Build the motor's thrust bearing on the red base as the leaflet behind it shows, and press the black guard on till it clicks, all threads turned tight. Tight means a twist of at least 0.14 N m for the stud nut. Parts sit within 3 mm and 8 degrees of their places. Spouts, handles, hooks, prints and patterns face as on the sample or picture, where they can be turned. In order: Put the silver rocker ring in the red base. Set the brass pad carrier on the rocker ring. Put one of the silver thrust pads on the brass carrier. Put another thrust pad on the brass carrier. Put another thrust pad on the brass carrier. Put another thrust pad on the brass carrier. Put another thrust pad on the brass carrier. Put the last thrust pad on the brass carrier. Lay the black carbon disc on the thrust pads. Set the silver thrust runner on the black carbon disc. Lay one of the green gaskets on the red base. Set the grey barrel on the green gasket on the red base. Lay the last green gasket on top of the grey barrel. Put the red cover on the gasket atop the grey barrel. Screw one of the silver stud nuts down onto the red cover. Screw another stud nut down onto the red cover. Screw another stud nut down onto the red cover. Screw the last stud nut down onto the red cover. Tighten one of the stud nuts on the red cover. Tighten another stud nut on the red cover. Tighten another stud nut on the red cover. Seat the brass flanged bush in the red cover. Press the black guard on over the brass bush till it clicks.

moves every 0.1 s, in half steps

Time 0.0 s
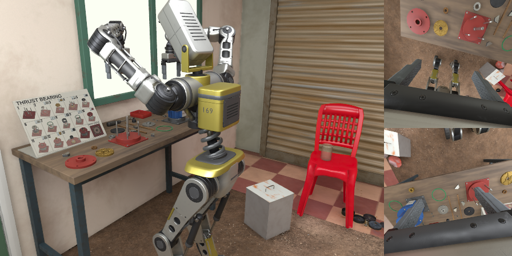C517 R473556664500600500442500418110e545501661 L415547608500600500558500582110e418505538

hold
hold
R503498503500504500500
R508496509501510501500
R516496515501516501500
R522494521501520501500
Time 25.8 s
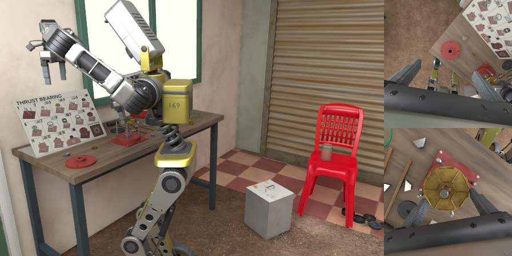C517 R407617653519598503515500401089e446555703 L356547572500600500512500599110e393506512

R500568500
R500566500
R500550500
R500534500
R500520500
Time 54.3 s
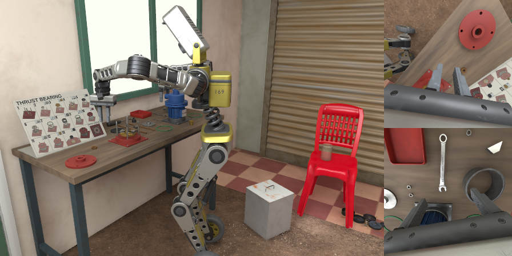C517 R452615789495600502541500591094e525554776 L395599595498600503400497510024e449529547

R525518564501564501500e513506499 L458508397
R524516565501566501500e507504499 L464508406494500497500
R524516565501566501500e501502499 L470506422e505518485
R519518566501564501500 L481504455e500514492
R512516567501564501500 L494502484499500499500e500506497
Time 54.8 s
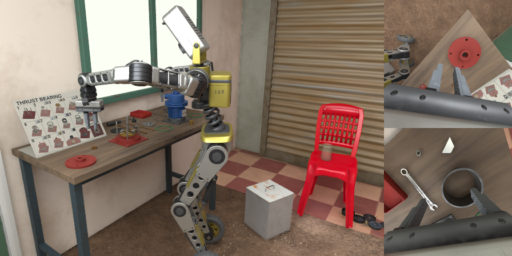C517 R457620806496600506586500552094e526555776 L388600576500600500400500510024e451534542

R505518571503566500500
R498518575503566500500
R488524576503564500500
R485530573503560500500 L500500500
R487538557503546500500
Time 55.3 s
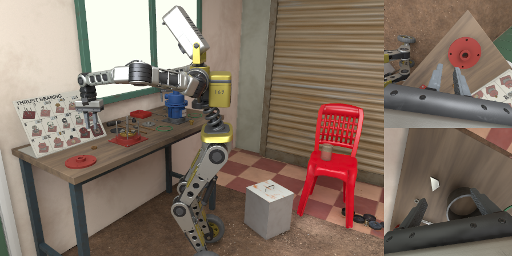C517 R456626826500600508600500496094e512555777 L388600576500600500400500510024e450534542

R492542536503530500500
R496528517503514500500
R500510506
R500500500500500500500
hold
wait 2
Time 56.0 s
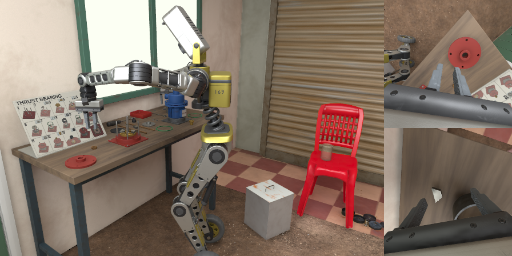C517 R455631829501600509599500486094e505557777 L388600576500600500400500510024e450534542

hold
R483500499500502500464
R467498500499504501500
R473498500
R493500501500502500500
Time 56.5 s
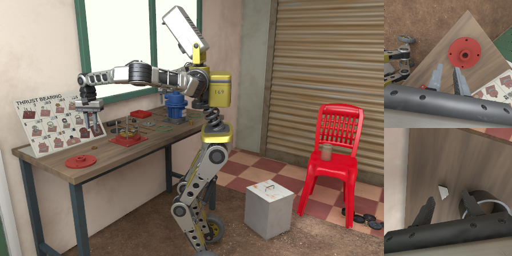C517 R450631829501600508599500485058e501558776 L388600576501600500400501510024e450534542

hold
hold
R500500500
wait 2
R500514500500498500500
R500530500501496499500
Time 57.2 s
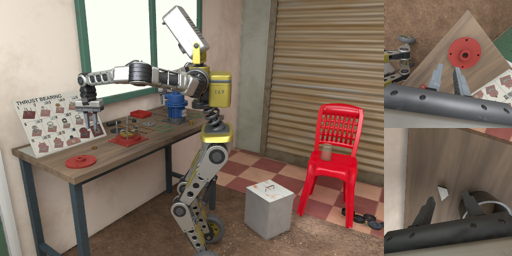C517 R451633829501600508599500485058e500558776 L388600576500600500400500510024e450534542

R500538500
R500536500500498500500
R500528500
R501520501
R499512501
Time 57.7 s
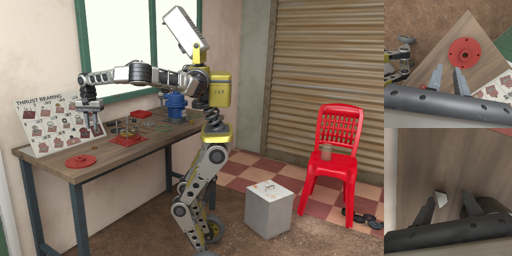C517 R451640829501600509599500486058e497561775 L388600576500600500400500510024e450534542

hold
hold
hold
R503500500500500500460
R501500499500500500460
R500500500500500500460
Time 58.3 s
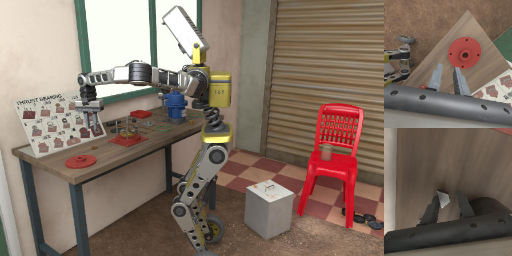C517 R451641829501600509599500486022e497562775 L388600576500600500400500510024e450534542

R500500500500500500487
hold
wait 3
R500464497500498500500
R498426491500496500500
R494404473500492500500
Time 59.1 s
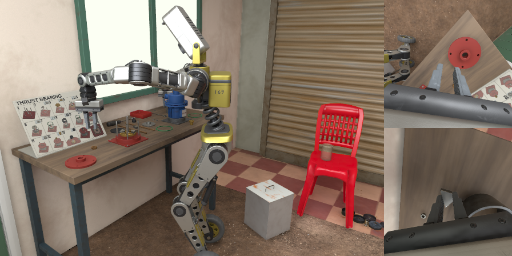C517 R451633828501600509599500488020e501559776 L388600576500600500400500510024e450534542

R491406451499484499500
R487416431500476497500
R483430416500472497500
R479446403499468499500
R478456396497466497500
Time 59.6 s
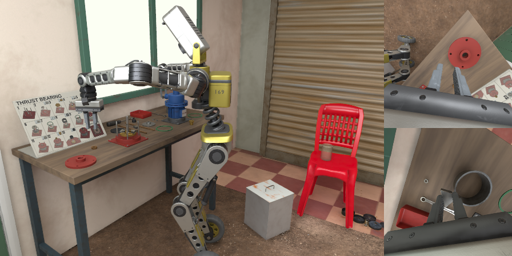C517 R447613809500600510600499509020e514554777 L388600576500600500400501510024e450534542

R479464393497464497500
R477470391499464499500
R477476388499464499500
R476480387500464497500
R476484387499462496500
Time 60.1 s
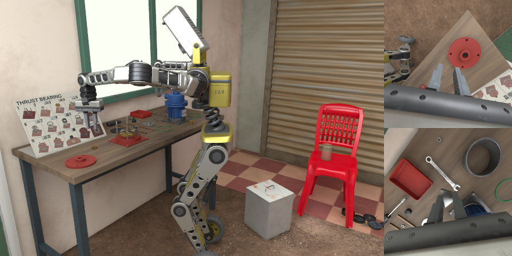C517 R442605784499599510593497538020e514554777 L388600576500600500400500510024e450534542

R478486386499462496500
R478488386499462499500e458488498 Le500500500
R477490388500462500500
R477490388500464500500
R479494387500464497500
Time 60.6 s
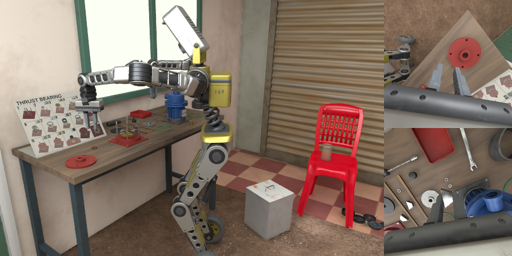C517 R435601751497599510572495570020e502551776 L388600576500600500400500510024e450534542

R477494388500464497500
R476494387500462497500
R476496387501462499500e417482470
R477496388501464499500
R477494388500464500500
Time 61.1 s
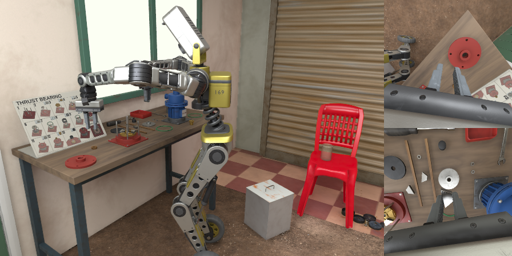C517 R429600721496599511544492589020e479548769 L388600576500600500400500510024e450535542

R477494388500462500500
R477496388500462500500
R476496387501462499500
R476496387503464500500
R477496388501464501500
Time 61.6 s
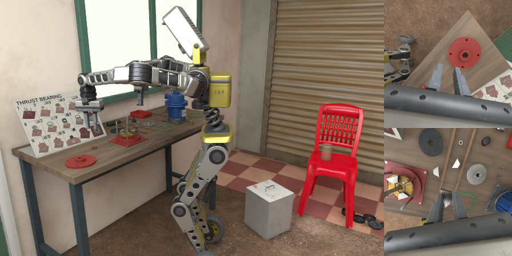C517 R423599691493599511511490599020e457546751 L388600576500600500400500510024e450535542

R477496388500462500500
R477496388500462500500e445490407
R476498387501464501500e454486404
R477502388501464501500e461492400
R479518393501464501500e468510402
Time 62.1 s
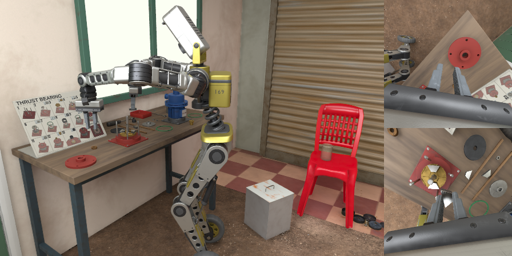C517 R417599661490599509477489597020e443543725 L388600576500600500400500510024e450534542

R481534404501468501500
R488552436500478503500
R493556468499490501500
R495538491
R499514499
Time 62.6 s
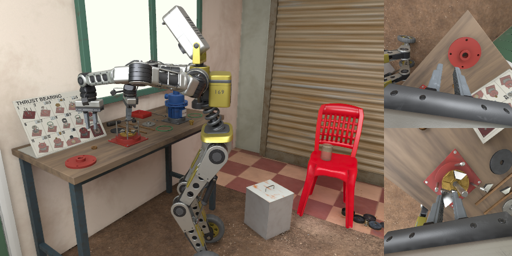C517 R414610646488599507461488591020e439550711 L388600576500600500400500510024e450534542

hold
hold
R500506506500498500500
R501512507
R501516507501498501500
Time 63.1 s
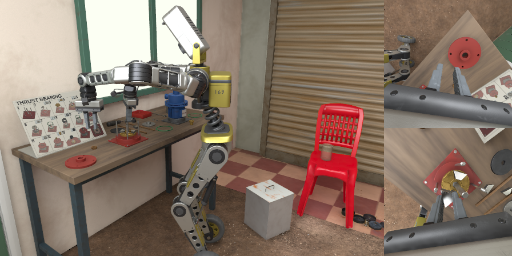C517 R414611647488599507460488591020e439550712 L388600576500600500400500510024e450534542

R500518506
R500524503
R500530503
R500544500
R500556500
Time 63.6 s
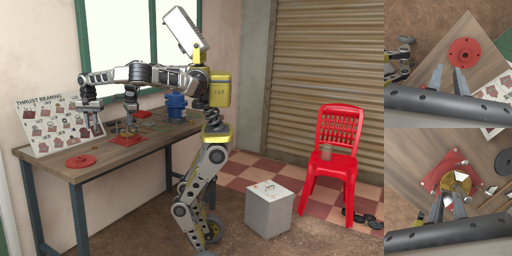C517 R414619647487599508460488591020e439554712 L388600576500600500400500510024e450534542

R500550500
R500536500
R501526499
R501518499
R500510500
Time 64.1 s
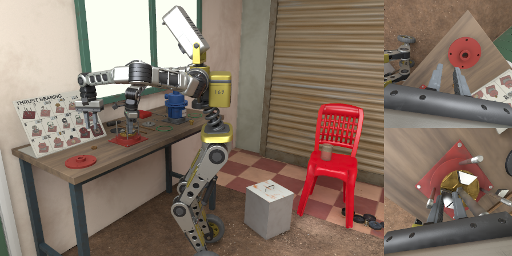C517 R414628647487599508460488591020e439559712 L388600576500600500400500510024e450534542

hold
hold
hold
R501500501501500499510
R501500501501500499504
hold
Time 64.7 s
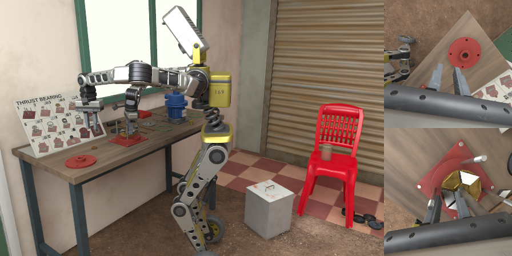C517 R415629647487599507460488591029e439560711 L388600576500600500400500510024e450534542

R499500501
hold
hold
hold
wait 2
R500470500
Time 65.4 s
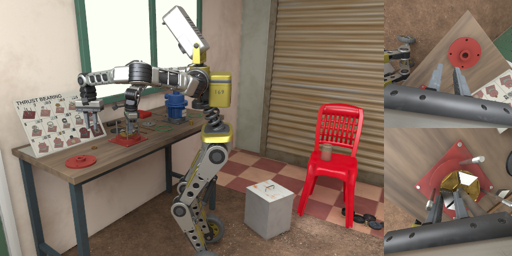C517 R414629647487599508460487591024e439560711 L388600576500600500400500510024e450534542

R500438500
R500418500
R501414501500498500500
R505410512500496500500
R510414526499492499500
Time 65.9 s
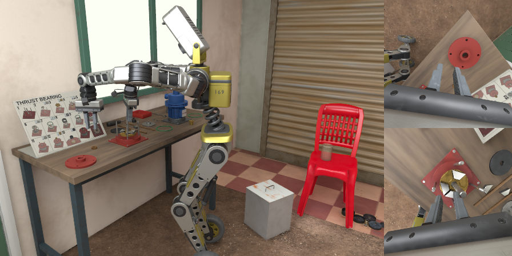C517 R415609648487599507459488590023e439549714 L388600576500600500400500510024e450534542

R517434552499482499500
R527460575500474497500
R534490588500470497500
R536514594499468496500
R536528597499466496500
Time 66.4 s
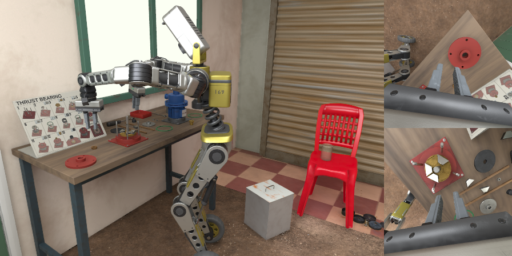C517 R422600667488599503439490579024e447546736 L388600576500600500400500510024e450534542

R537532598499466496500
R539532597500466494500
R538532595502466496500e572516583
R536532597502466496500e580512576
R538532595502466496500e590512575
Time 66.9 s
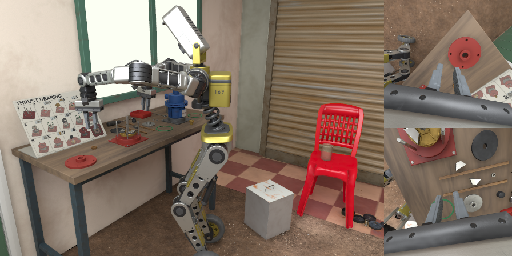C517 R432609693491600500417492556024e465551760 L388600576500600500400500510024e450534542

R539532597502466496500
R537530598502466496500
R537530598500468494500
R536530594502468496500
R534528585502470496500
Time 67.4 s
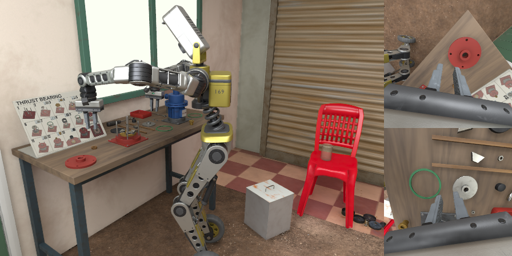C517 R442617719495600498404496528024e492555774 L388600576501600500400501510024e450534542

R527524572503474497500
R518514543501484499500
R505504514
hold
hold
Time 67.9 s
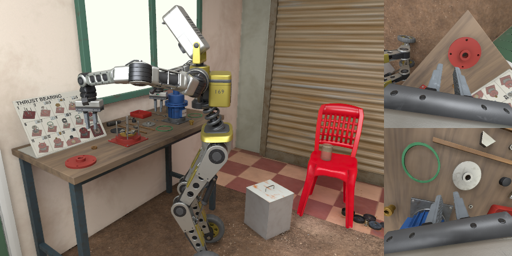C517 R446620729496600498401497516024e502555776 L388600576500600500400500510024e450534542

hold
R500500500
B500500504
B500500514
B500500528
L500500497 B500500543
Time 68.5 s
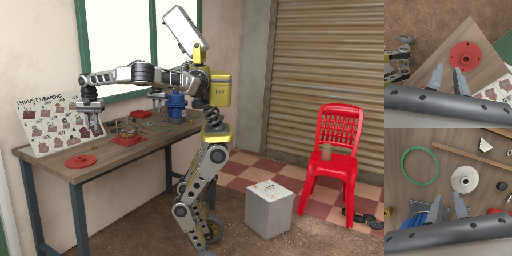C517 R442620726496600498401496512024e497555776 L391600571500600500400500506024e454534540

R499500499 L502500496 B500500556
L502500496500498500500 B500500565
R499500499 B500500571
B500500574
B500500573
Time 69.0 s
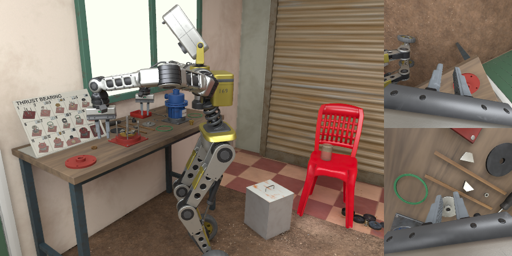C517 R425620705497600497401497488024e466555766 L413600542500600500402500481024e482534527

B500500569
B500500562
B500500551
B500500538
R501500501 L500500503 B500500524
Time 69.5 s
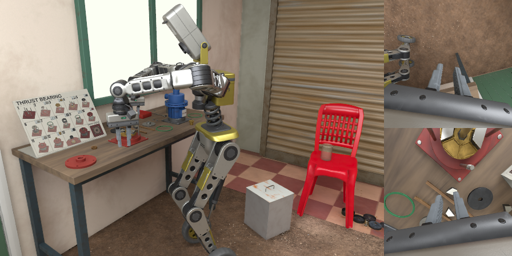C517 R415620683498600497405497468024e442555752 L437600521500600500408500461024e508534521

L497500503
R500500503 L497500503
hold
hold
hold
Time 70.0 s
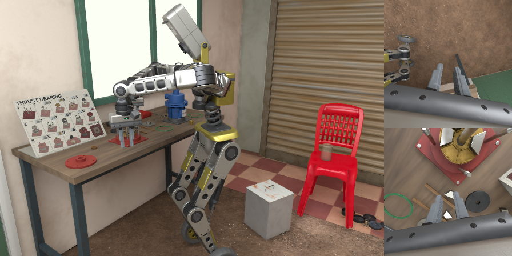C517 R415620682498600496406496466024e441555751 L439600520500600500409500459024e510534521

R497508524501492499510
R495518551501484499500
R492526572501478499500
R492528580503476500500
R490530582504474499500
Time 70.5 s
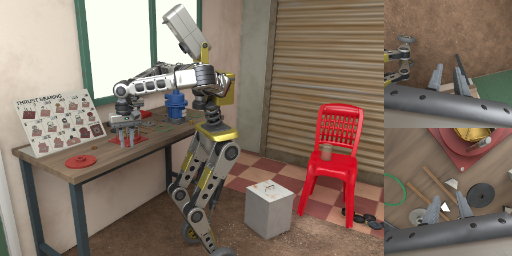C517 R413625696499600498412498453034e450555757 L439600520501600500409500459024e510534521

R490528579504474499500
R491524568503478497500
R494518554501484499500
R497510530501490501500
R499504511
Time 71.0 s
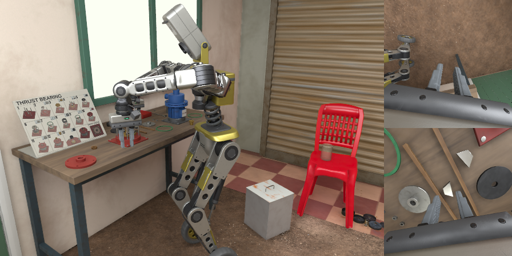C517 R411631711500600500421500438034e459554761 L439600520500600500409500459024e510534521

hold
hold
R500514497
R500528497501502499500
R500536497
